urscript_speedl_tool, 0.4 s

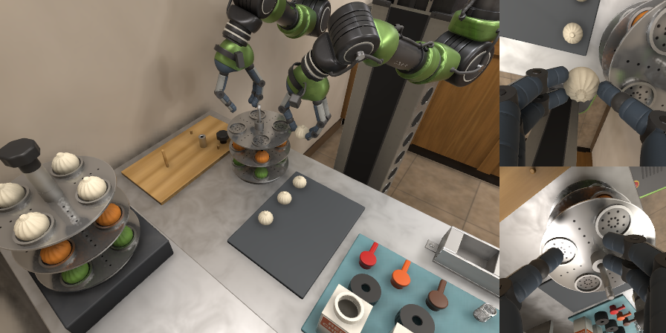R -29 389 629, 13 99 -10, 92 -8 40, 37, tips 0 -28 145, 12 27 147, -12 27 147. L 111 411 547, 0 100 -1, -85 1 53, 26, tips 0 22 145, 12 -21 146, -12 -21 146. Base. Camera 575, -2 70 72, 100 3 0

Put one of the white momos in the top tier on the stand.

speedl(in_tool([0.146, -0.158, 0.068, 0.02, 0.03, 0.13]), a=5) # right
rq_move(180) # right
set_thumb([0.000, 0.000, 0.000]) # right
set_index([0.000, 0.000, 0.000]) # right
set_middle([0.000, 0.000, 0.000]) # right
speedl(in_tool([-0.041, 0.122, 0.012, 0.00, 0.00, 0.03]), a=5) # left
rq_move(233) # left
set_thumb([0.000, 0.000, 0.000]) # left
set_index([0.000, 0.000, 0.000]) # left
set_middle([0.000, 0.000, 0.000]) # left
set_base([0.000, 0.000, 0.000])
